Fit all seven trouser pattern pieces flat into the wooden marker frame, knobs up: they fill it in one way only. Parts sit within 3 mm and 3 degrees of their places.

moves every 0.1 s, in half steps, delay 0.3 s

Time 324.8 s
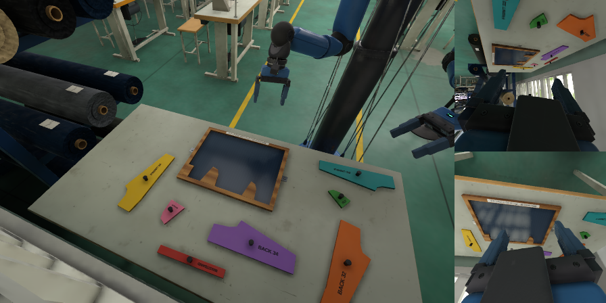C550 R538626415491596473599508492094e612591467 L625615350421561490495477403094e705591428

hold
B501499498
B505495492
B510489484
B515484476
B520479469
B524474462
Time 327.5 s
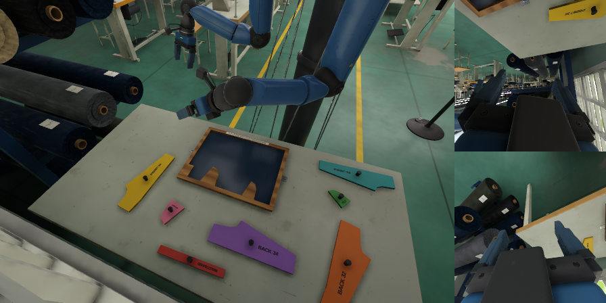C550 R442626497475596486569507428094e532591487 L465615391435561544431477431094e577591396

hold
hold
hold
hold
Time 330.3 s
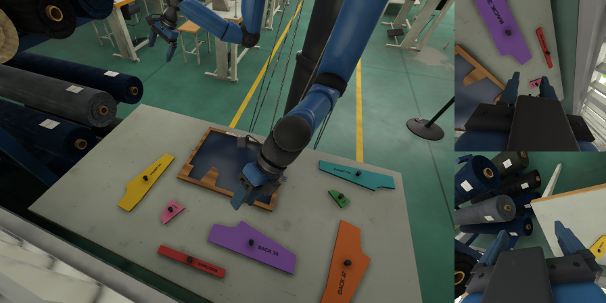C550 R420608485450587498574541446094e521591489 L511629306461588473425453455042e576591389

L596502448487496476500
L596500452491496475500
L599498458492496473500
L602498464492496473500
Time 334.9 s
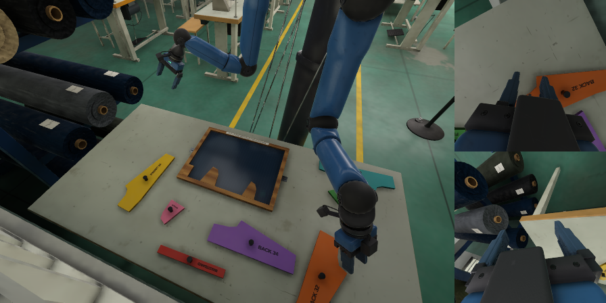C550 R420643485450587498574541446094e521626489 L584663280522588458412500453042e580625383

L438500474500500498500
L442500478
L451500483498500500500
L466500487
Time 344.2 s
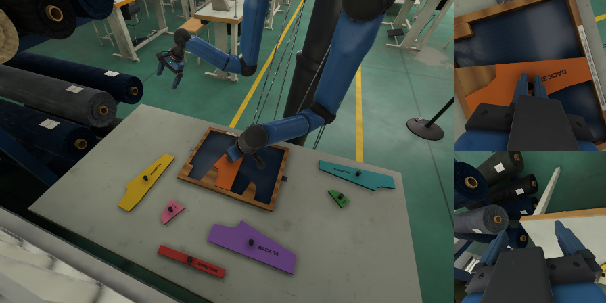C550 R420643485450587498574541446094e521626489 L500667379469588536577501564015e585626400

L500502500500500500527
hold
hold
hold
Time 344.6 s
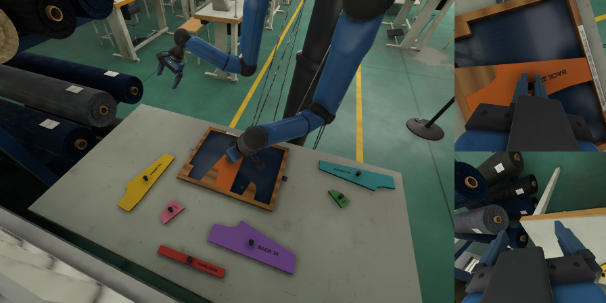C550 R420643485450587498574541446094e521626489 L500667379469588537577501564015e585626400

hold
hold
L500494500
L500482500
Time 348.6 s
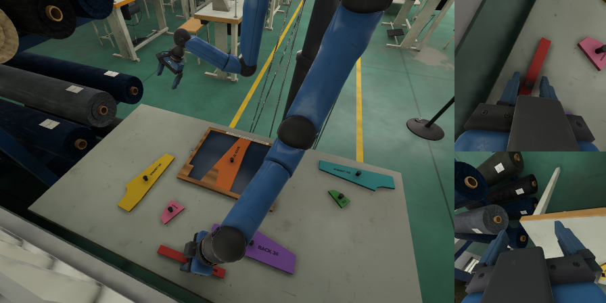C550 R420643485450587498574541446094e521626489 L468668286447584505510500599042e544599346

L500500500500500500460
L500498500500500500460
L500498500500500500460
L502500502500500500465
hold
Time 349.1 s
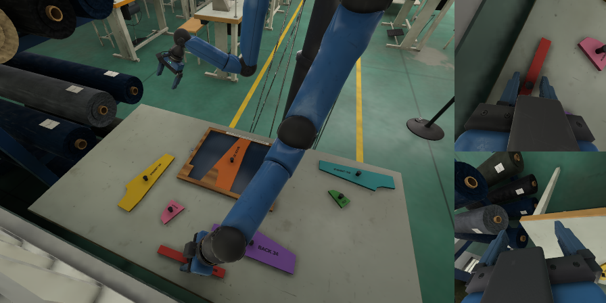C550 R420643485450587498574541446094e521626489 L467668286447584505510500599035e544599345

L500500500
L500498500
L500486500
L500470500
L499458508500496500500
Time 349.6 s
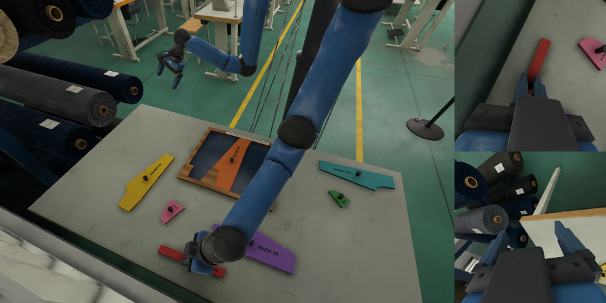C550 R420643485450587498574541446094e521626489 L468668286447584505510500599014e544599346

L499452522500492500500
L500456542500484500500
L500466559502478500500
L500482575502472500500
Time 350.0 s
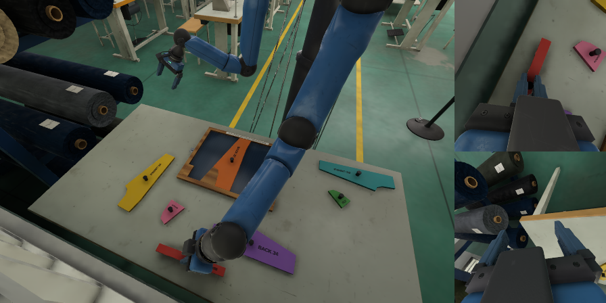C550 R420643484450587498574541446094e521626489 L468661287447585504508500600014e546604350

L500494585500466498500
L500500591500464498500
L500502591500464500500
L502502591500464500500
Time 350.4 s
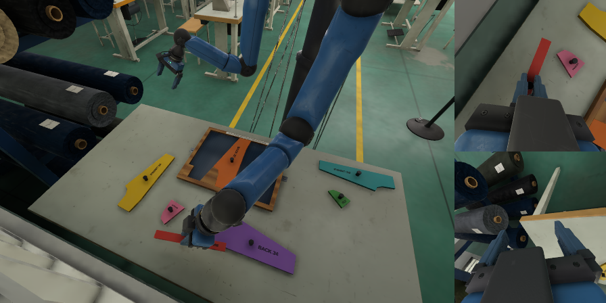C550 R420643485450587498574541446094e521626489 L468655301447585494489500599014e552615366

L502500589502464498500
L502500589502464498500
L502500591502464500500
L502500591502464500500
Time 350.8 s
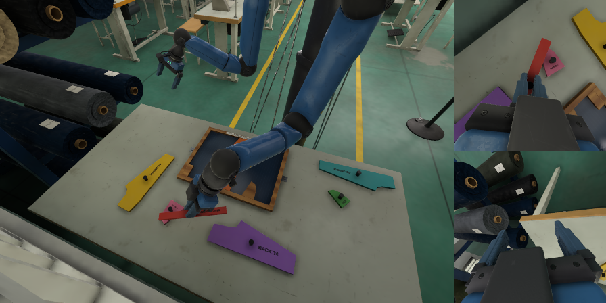C550 R420643485450587498574541446094e521626489 L468655321452585480462501593014e559622382

L502500591502464498500
L502502591502464498500
L504502590502464498500
L504500590502464500500
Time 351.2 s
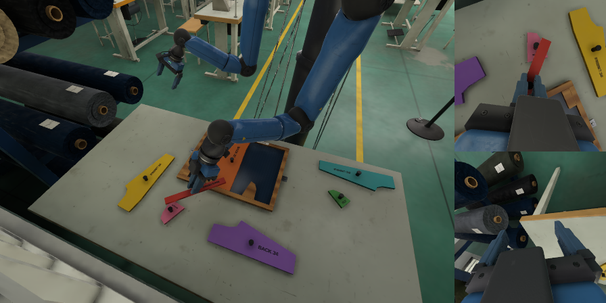C550 R420643485450587498574541446094e521626489 L468655341460586468438501579014e563624391

L505500592502464500500
L503500593502464498500
L503500593502464498500
L505500592502464500500
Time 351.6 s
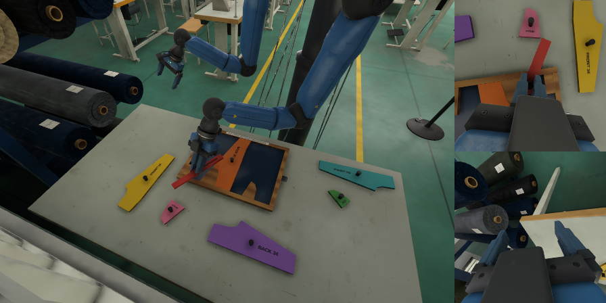C550 R420643485450587498574541446094e521626489 L469655364473586458417501556014e563624396

L504500590502464500500
L503506580502468498500
L503514568502474498500
L503522548502482500500
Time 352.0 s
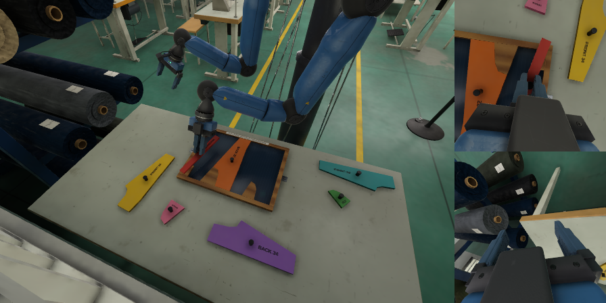C550 R420643485450587498574541446094e521626489 L470655382484587453406501534014e556622402

L502526528502490500500
L500524512
L501518504502498502500
L502510500
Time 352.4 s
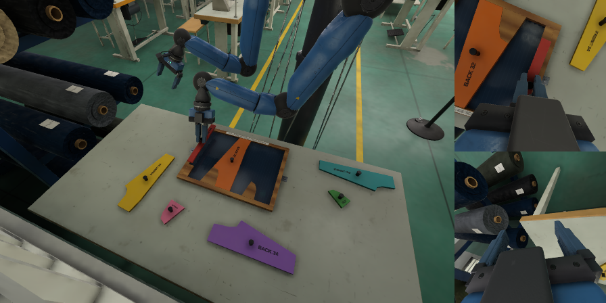C550 R420643485450587498574541446094e521626489 L471659395493587451401502517014e551621405

hold
hold
hold
L500502500
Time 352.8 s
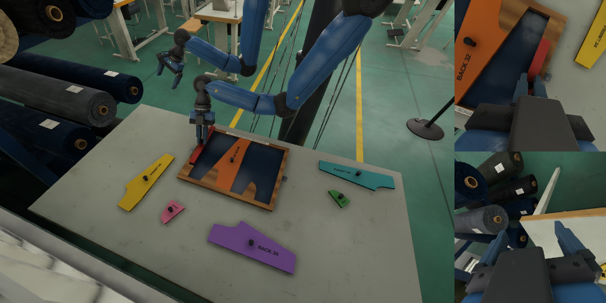C550 R420643485450587498574541446094e521626489 L471662396494587452401501515014e552621405

L502504498
L502508498
L500510500
L498508498
L495504497498500500500
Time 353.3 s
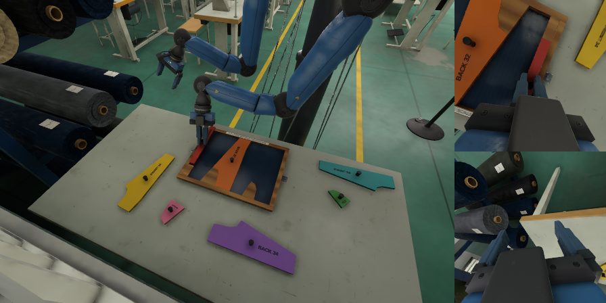C550 R420643485450587498574541446094e521626489 L471663395493587452401501515014e552621405

L495504497496500501500
L498506500494502501500
L500506500494502503500
L500506500496500503500
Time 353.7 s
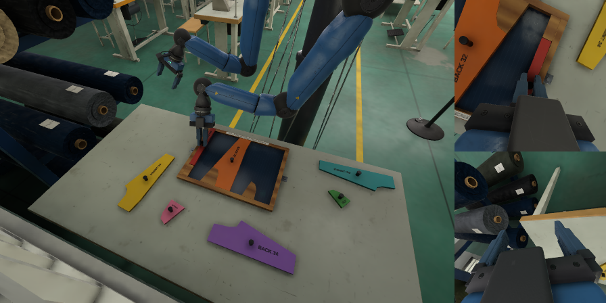C550 R420643485450587498574541446094e521626489 L470665395494587451401501515014e552621405

L500504500496500503500
L500504502
hold
L500500500
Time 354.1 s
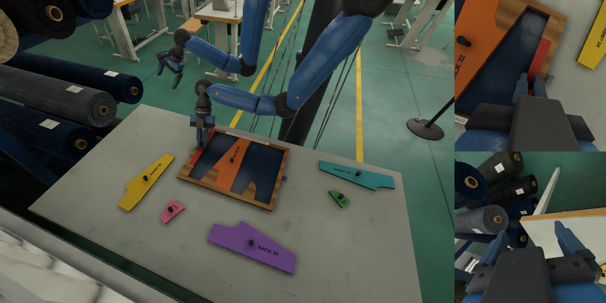C550 R420643485450587498574541446094e521626489 L470666395492585448401501516014e552621406

hold
hold
L500500500500500500528
hold
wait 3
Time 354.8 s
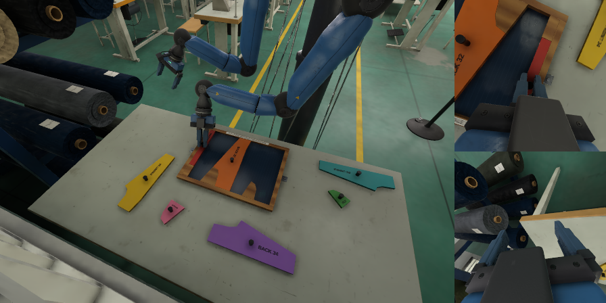C550 R420643485450587498574541446094e521626489 L470666395492584447401500516014e553621406

hold
L502492500
L502482500
L503472494
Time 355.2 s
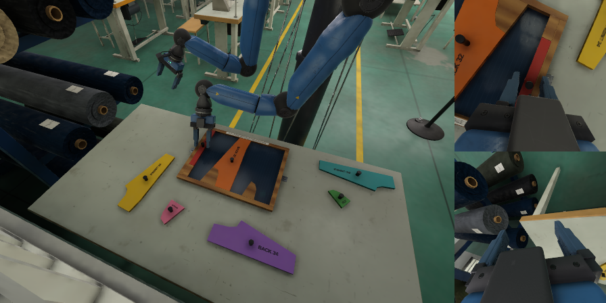C550 R420643485450587498574541446094e521626489 L470667395492585447401500516042e553621406

L506466485
L514470470
L521478451500502500500
L531488431
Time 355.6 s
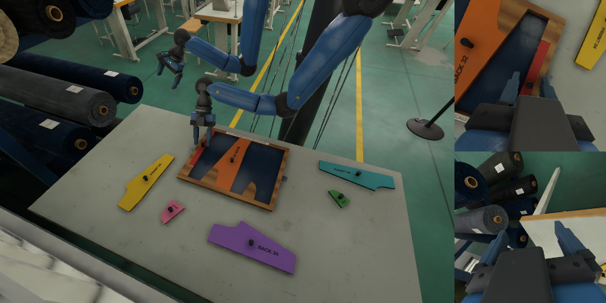C550 R420643485450587498574541446094e521626489 L471662394491585447401500516042e553621405

L537494418502502500500
L540498412502504500500
L542500409
L540500410500502500500
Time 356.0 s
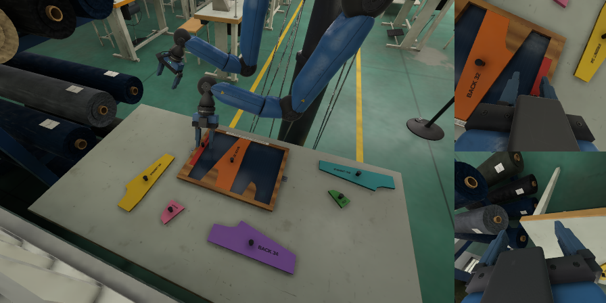C550 R420643485450587498574541446094e521626489 L476658382491585448401500517042e561624401

L540500410500504500500
L540500410502504498500
L542500407
L540500408500502500500
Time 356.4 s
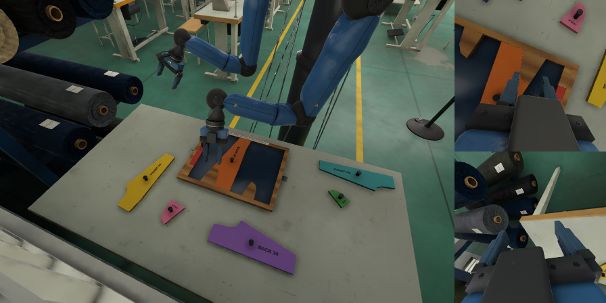C550 R420643485450587498574541446094e521626489 L485658362490586450402500520042e570625397

L540500410500504500500
L540498410
L540500410500502500500
L540500410502504500500
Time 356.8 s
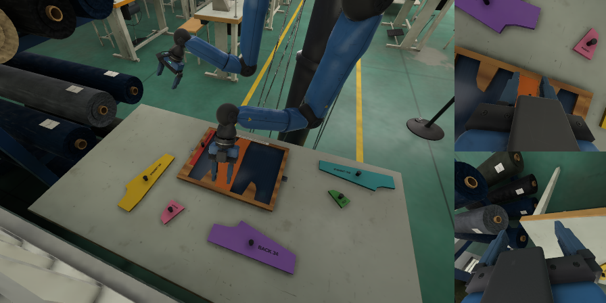C550 R420643485450587498574541446094e521626489 L494658341489587451403500522042e575626395

L540500410
L540502408500502500500
L540506410500502500500
L539510416502502500500
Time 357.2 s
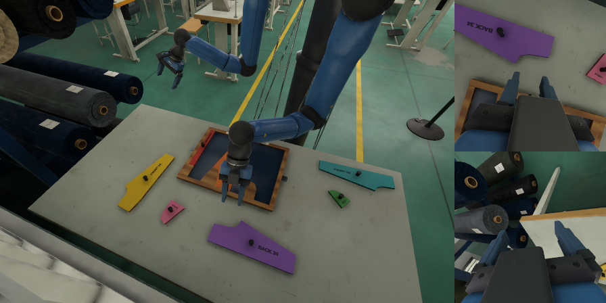C550 R420643485450587498574541446094e521626489 L503658321488587453403500525042e574626393

L532514427
L525514444500502498500
L517510463
L509504481
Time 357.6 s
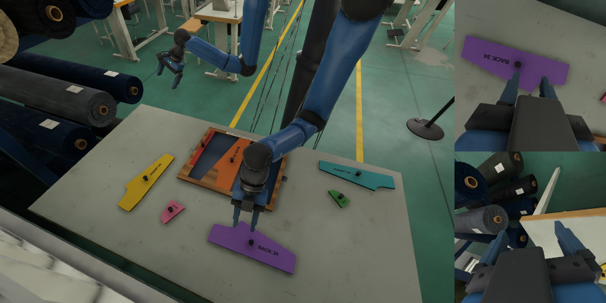C550 R420643485450587498574541446094e521626489 L512660302487588454404499526042e572625386

L503502494
hold
hold
hold
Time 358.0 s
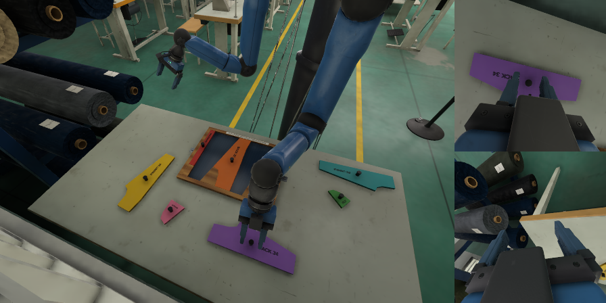C550 R420643485450587498574541446094e521626489 L515662295487588454404500527042e571624384

hold
L500514500
L498528500
L498528500
L500522500
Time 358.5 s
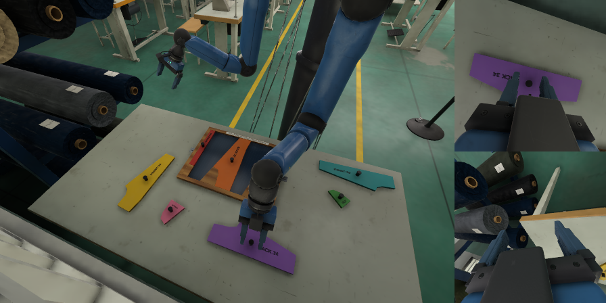C550 R420643485450587498574541446094e521626489 L515663295487588454404500527042e571624384

L500512500
hold
hold
hold
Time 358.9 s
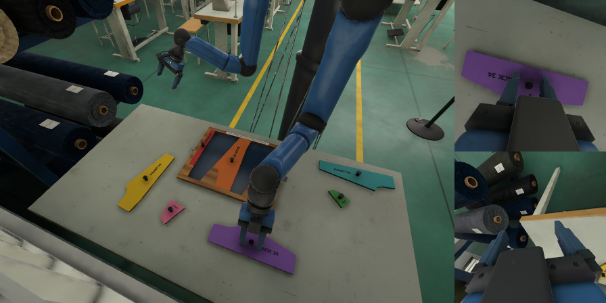C550 R420643485450587498574541446094e521626489 L515668295487588454404500527042e571625385

hold
L500500500500502500460
L500500500500500500460
L502500500500500500460
hold
L500500500500500502461
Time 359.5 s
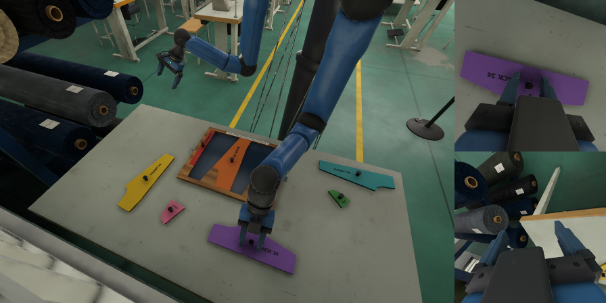C550 R420643485450587498574541446094e521626489 L515668295487588454404500527042e571625385

hold
L500498500500500500500
hold
L500492500
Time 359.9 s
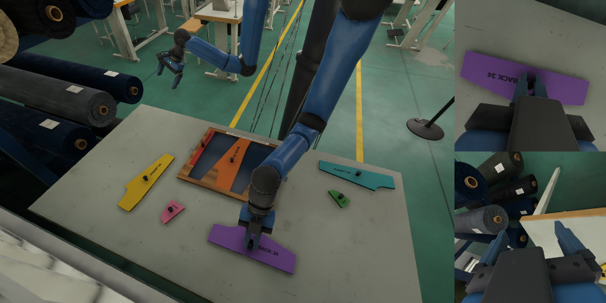C550 R420643485450587498574541446094e521626489 L515668295486588454404500528015e572625385

L500478500
L499464504500502500500
L496454513500506500500
L489452526500512500500
L483458541500520500500
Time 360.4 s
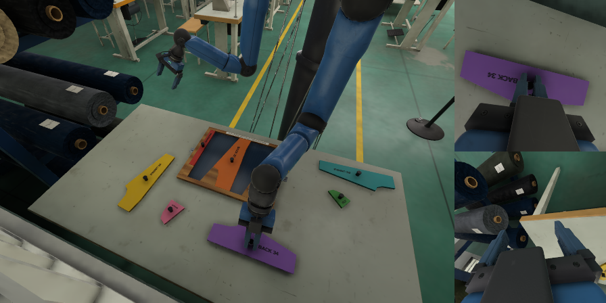C550 R420643485450587498574541446094e521626489 L515664295486588454404500528015e571625384

L478472558500528500500
L471488571502534502500
L468498575502536502500
L468500577500538502500
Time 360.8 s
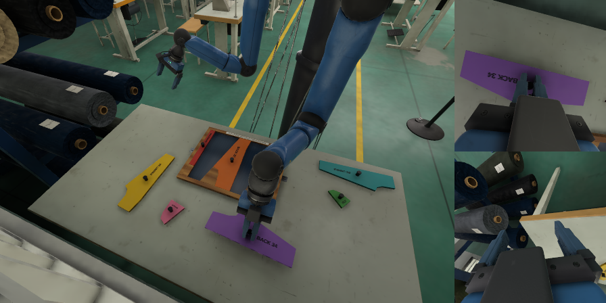C550 R420643485450587498574541446094e521626489 L512656302481588456408500539015e573625388

L468500577500538502500
L468500577502538500500
L470500579502538500500
L470500579502538502500
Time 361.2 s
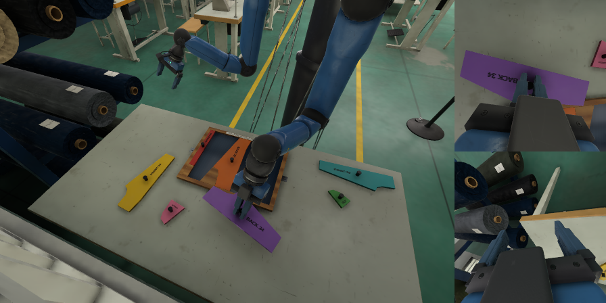C550 R420643485450587498574541446094e521626489 L505655319469588464423499563015e579626395

L468498579500538502500
L470498579502538502500
L470498579502538502500
L472500578502538500500
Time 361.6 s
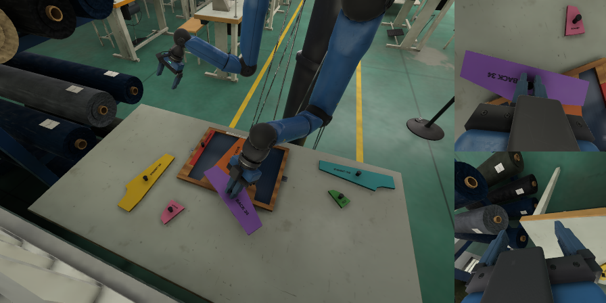C550 R420643485450587498574541446094e521626489 L498655336460588475444498583015e583626399

L472500578502538500500
L470498579502538500500
L470498579502538502500
L473498580502538502500
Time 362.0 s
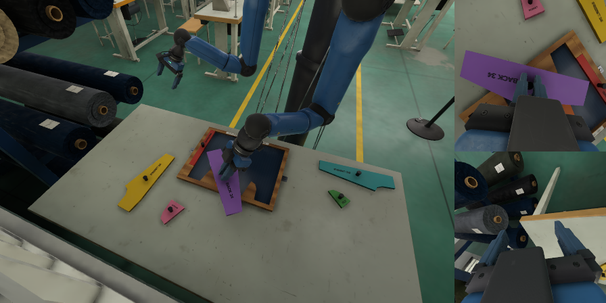C550 R420643485450587498574541446094e521626489 L492655353454588488470497595015e585626400

L475500580502538500500
L472498578502538500500
L476502572502536500500
L478510564502530500500
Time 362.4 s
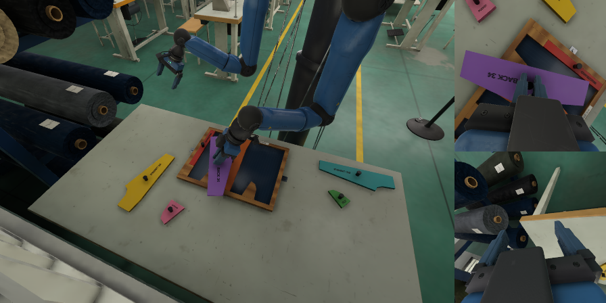C550 R420643485450587498574541446094e521626489 L486655371452588503499496600015e584626399

L484516549502522500500
L490522532500516500500
L494524517500510502500
L499520506
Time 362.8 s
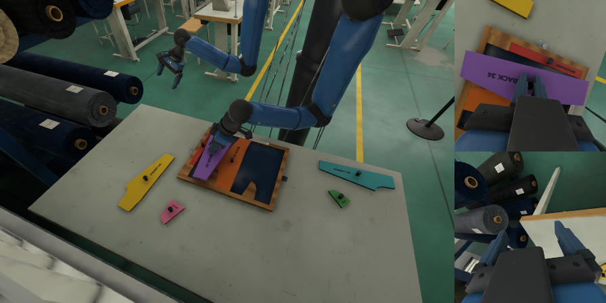C550 R420643485450587498574541446094e521626489 L480657386455588515524495597015e581626398

L502514502
hold
hold
hold
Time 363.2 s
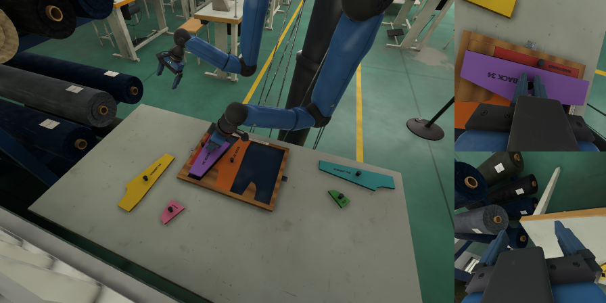C550 R420643485450587498574541446094e521626489 L479662390456588518530495595015e581626398

L498502500
L496506501
L498508498
L499510496
L495508491
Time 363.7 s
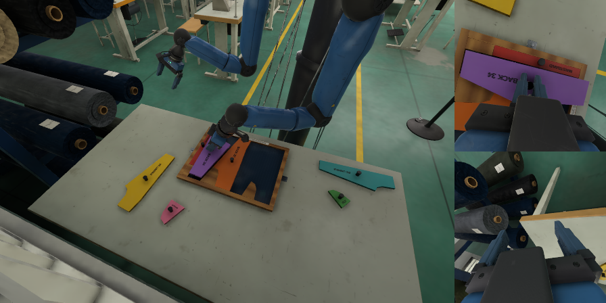C550 R420643485450587498574541446094e521626489 L479663390455588518530495595015e581626398

L492504487
L495506491498500500500
L497508496496500501500
L500506500494500503500
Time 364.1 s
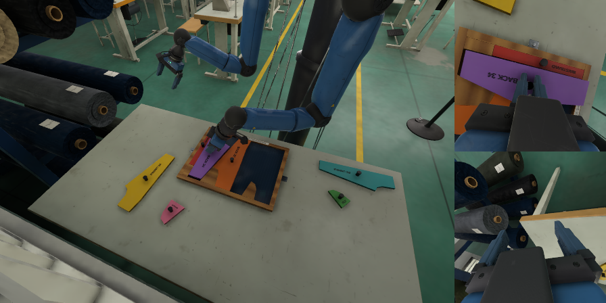C550 R420643485450587498574541446094e521626489 L478665388455588518530495595015e580626398

L500504500
L500504500496500501500
hold
L500502500
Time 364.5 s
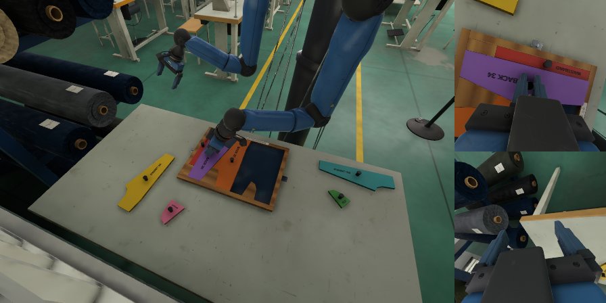C550 R420643485450587498574541446094e521626489 L478666388455588516530498595015e581626398

hold
hold
hold
R500500500500500502460 L500500500500500500527
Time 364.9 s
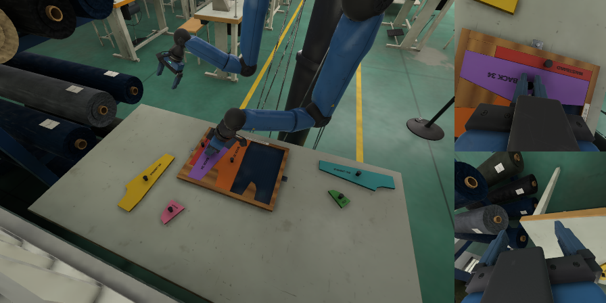C550 R420643485450587498574541446094e521626489 L478667388455588515530499595015e581626398

R500500500500500502460
R500498500500500500460
R500498500
hold
R500500500500500500460
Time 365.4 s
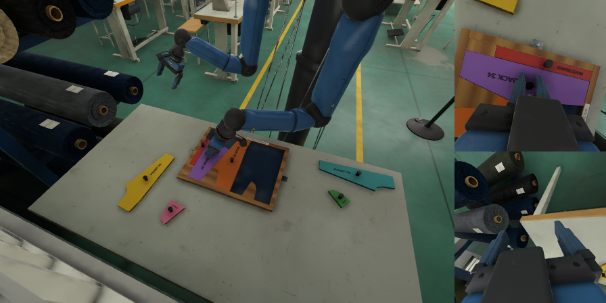C550 R420643485450586498573542446094e522626489 L478667388455588515530499595036e581626398

R500500500500500500473
hold
hold
hold
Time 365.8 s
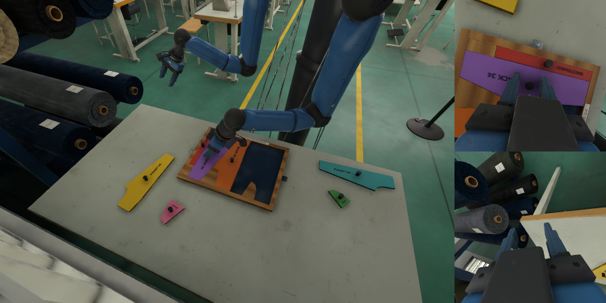C550 R420643485450586498573541446041e522626489 L477667388455588515530500595042e581626398

R497500496502498500500 L502492500
R495504493504494497500 L502482500
R488508486508490497500 L499470496500498500500
R481512476512484496500 L501458490500492500500
R475514467516480496500 L503458479502486500500
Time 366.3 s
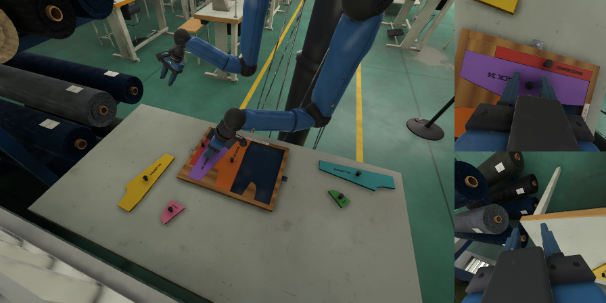C550 R419643484450587498574542447042e521626489 L478666388455588515530499595042e581626398

R472516459519476493500 L504470469504480499500
R472516455521474493500 L506482459504474497500
R473516453521474493500 L509488450506468497500
R475518451519474493500 L511492446506464499500
